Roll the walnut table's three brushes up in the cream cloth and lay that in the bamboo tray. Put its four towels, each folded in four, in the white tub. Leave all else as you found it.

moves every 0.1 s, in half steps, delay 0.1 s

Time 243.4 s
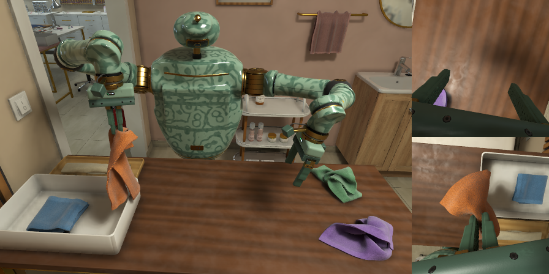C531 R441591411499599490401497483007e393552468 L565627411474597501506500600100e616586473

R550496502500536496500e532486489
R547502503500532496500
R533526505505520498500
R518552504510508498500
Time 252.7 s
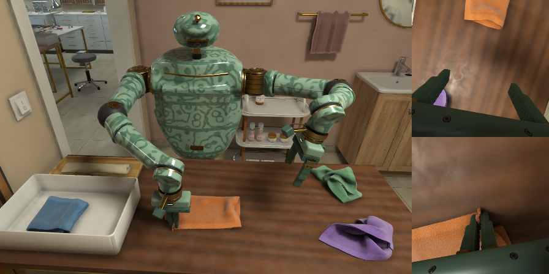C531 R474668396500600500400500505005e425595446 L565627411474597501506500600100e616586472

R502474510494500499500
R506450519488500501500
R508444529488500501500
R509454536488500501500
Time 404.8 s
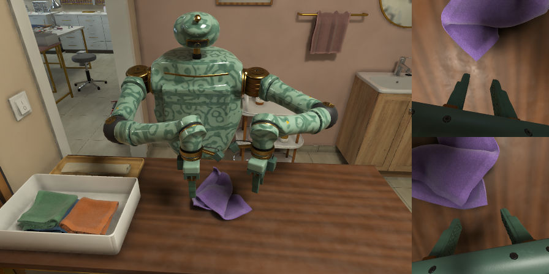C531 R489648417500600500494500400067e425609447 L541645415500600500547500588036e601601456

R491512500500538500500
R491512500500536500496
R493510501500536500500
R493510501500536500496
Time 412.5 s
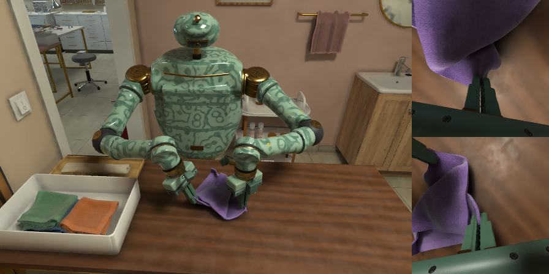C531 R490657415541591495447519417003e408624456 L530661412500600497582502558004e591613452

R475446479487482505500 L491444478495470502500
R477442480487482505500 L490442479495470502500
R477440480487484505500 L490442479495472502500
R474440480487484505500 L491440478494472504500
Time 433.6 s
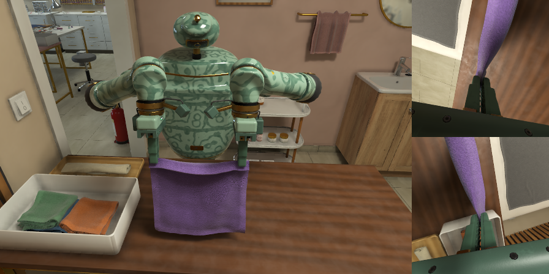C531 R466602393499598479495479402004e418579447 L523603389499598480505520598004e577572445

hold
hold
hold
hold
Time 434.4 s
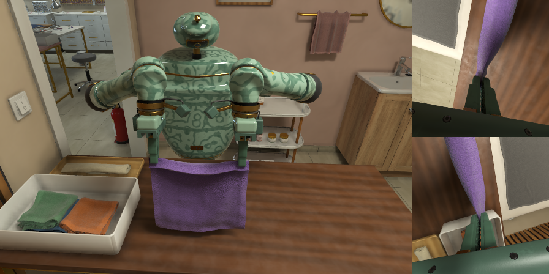C531 R466602393499598479495479402004e417579447 L523603390499598479505521598004e577572445

R499506493 L499506493
R497520479 L497520479
R498528468 L496530467
R498530463 L498530463
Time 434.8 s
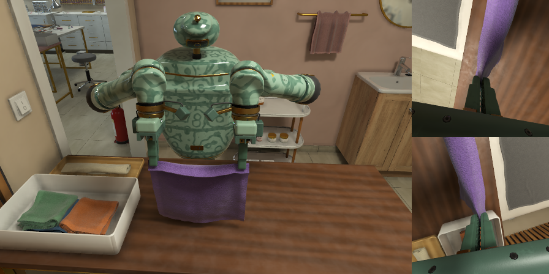C531 R466604391499598479495479402004e419581447 L523605387499598480505520598004e575573444

R499530484500500500500 L499528484500500500500
R502528514504500500500 L502528514504500500500
R504522542505502498500 L503524544507500499500
R505518563505502498500 L505518563
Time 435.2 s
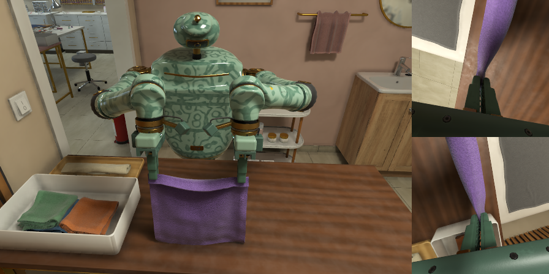C531 R466611388499598481495481402004e419586446 L523612385499598482505518598004e575578443

R505516576507500499500 L505516576504500500500
R506518583 L506516583506502501500
R505522585506500501500 L508522584507502499500
R505528585507500499500e463508511 L508528584507500499500
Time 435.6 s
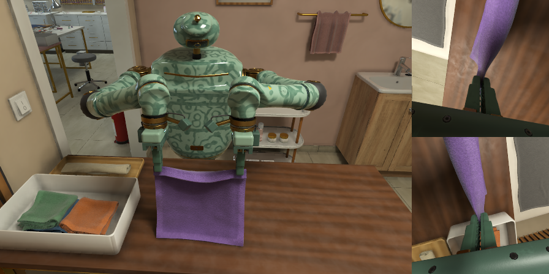C531 R467616404499599484495484401004e408586449 L523616401499599485505515599004e585578447

R506532583507500499500e468514511 L506534583507500499500
R506540583507502499500e473516509 L506538583507500499500
R505544580507502499500e475518510 L505544580507500499500
R505550576507500499500e480524508 L505552576507500499500
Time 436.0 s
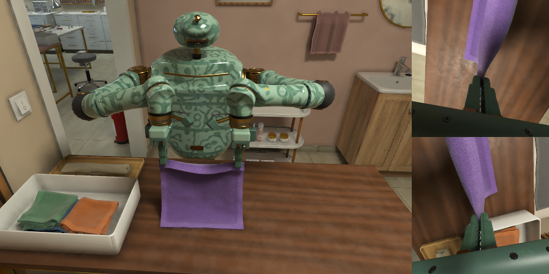C531 R468624421499599488495488401004e402590451 L524624418499599488505512599004e592580451

R505556572507500499500e488530507 L506556570506502501500
R505562567506500501500e490538506 L506562565506502501500
R504562560506500501500 L504562560507500499500
R503562553507502499500 L503562553
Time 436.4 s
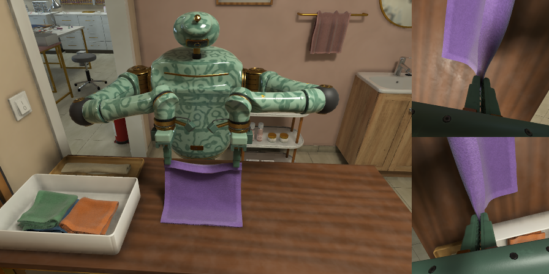C531 R469636436499600492495492400004e399598452 L525637432499600492506508600004e597586453

R502546537 L502544537504500500500
L500520518
hold
R500498500
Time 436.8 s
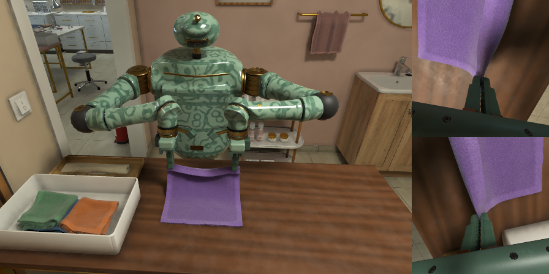C531 R469644442500600494494494400004e398602453 L525645439499600494505506600004e597590453

L500498500
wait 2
L501498498
hold
R502498501502500501500
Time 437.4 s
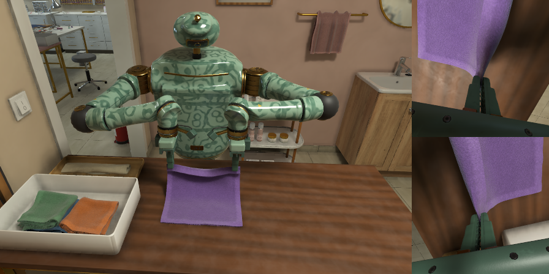C531 R469644442500600494494494400004e398602453 L525644438499600494505506600004e597590453

hold
hold
R498514495491500500500 L499514493491500500500e500520500
R497528483479500501500 L499526484481500502500
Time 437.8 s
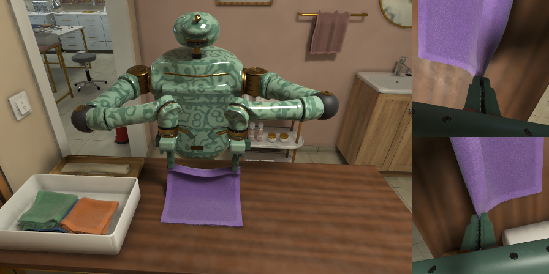C531 R469644441499600494495494400004e398603453 L525645438499600494505506600004e597591453

R497526461475500501500 L498526463475500501500
R497516443472500502500e504536506 L497516443472500502500
R494520430472500502500 L495518428472502502500
R494528426470500501500 L495526424470502503500
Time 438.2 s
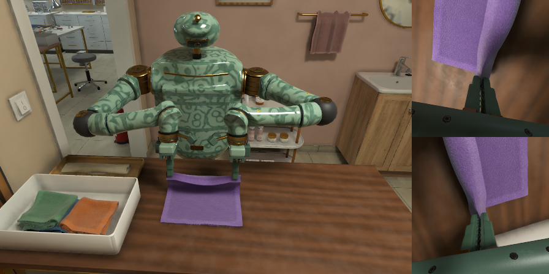C531 R469649432499597476495476403004e399611455 L525650428499597476505524597004e597597453

R496538422470502503500 L496538422470500503500
R496546422470500503500 L496546422470500503500
R495552424472500502500 L495552424474500503500
R495552433478500500500 L495552433479500503500
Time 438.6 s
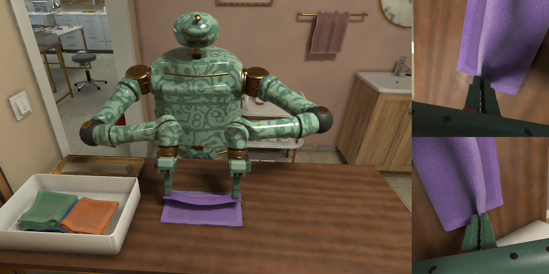C531 R468658415497591458495458410004e401623458 L524659412497590457505543590004e596607454

R497532461487500500500 L497532461487500500500
R500510487 L500510487
R500500500
R499500502497500501500
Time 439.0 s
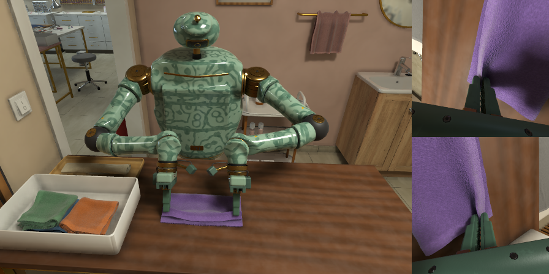C531 R468664408497587451495451413004e402626460 L524664404497587451505549587004e594611454

L499500502497500501500
R500498500
L500498500
hold
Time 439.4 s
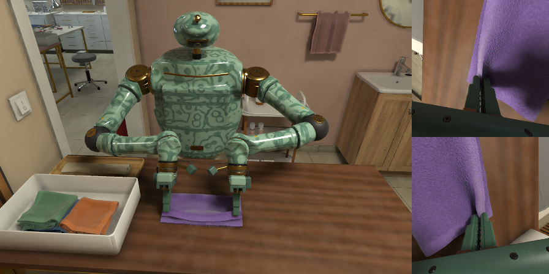C531 R468664408497587450496450413004e402626460 L524664405497586450505550586004e595611454

R500498500500500500514 L500498500500500500514
L498498499
R499496497498500499523 L499496497500500500528
R500492496 L500492496
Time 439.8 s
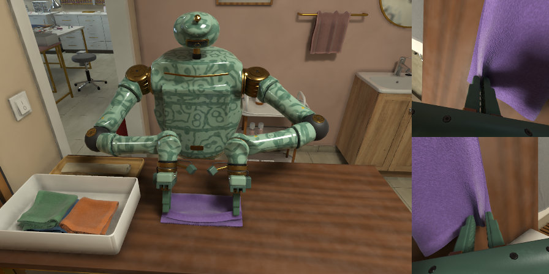C531 R468664408497587450496450413030e402626460 L524664404497587450504550587004e594611454

R500486496503500499508 L500484496500500500536
R501466498510500498500 L499466497509500500500
R501450498517502497500 L501450498519500498524
R505456503520508496500 L513446502526500497500
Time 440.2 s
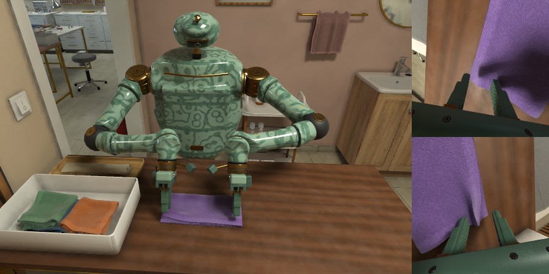C531 R468659407498589454495454411040e402621457 L524659403497589454504546589045e594606452

R508470506521516493504 L526450506528500498505
R512476508520522492500 L533452510530500499500
R511474510520522492500 L535452511530500499512
R511474510520522492500 L547456514524502505500
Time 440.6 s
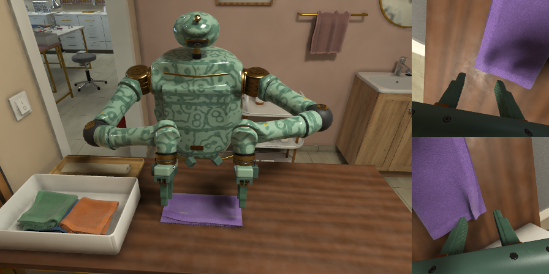C531 R469652408497595468482468407044e406614453 L529649405498596474505526596062e596597452

R512476508520524492500 L560460518519502512513
R517484506514528494500 L568462520517502515500
R522490504507532495503 L566462519516502517512
R522492504504534496500 L566462519514500516500
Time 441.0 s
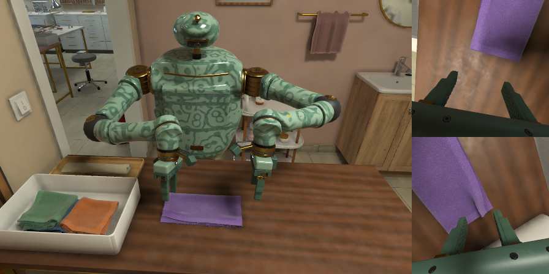C531 R472648410498598480462481409044e410608450 L542640408489599488505513599087e607594461

R522494504504534496500e525488490 L566460519514500516513
R523492503504534496500 L568462520516502517500
R525494503504534496500 L562464519515502514500
R523494503504534496500 L539478512509502509500
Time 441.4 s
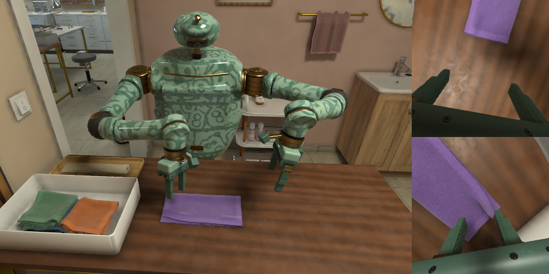C531 R477647410496599484440485422047e415605448 L556632413476597499505503600100e615592470

R522494504504534496500
R522494504504534496500
R523492503504536496500
R523492503504536497500
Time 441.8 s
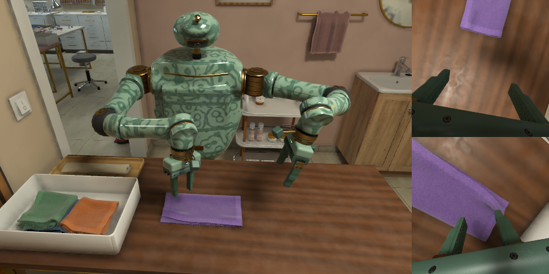C531 R482646411496599489421490439047e420600447 L559630414474596501506500600100e615591471

R524492505504534497500
R524494505504534496500
R523494503504534496503 L499498502
R525494503504534496500
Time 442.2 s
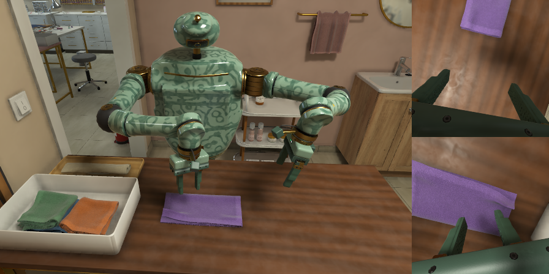C531 R487644412496600493408494462047e425596446 L559630414474596501506500600100e615591471

R525492503504534496500
R523492503504534496500e521494499
R525492503504534496500
R525494503504534496500
